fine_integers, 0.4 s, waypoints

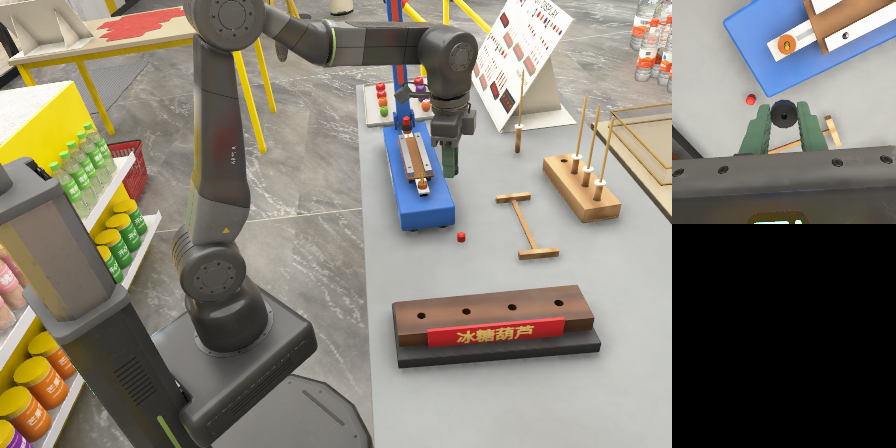R 494 -231 130, 0 0 -100, 91 41 0, 26. Base. Camera -206 -726 664, 50 63 -60, 70 -70 -15
49352,-23092,13041,17118,26332,-25,2627,0,0,0

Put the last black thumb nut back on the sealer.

47883,-18051,16117,8145,30343,69,0,-1,-2,0
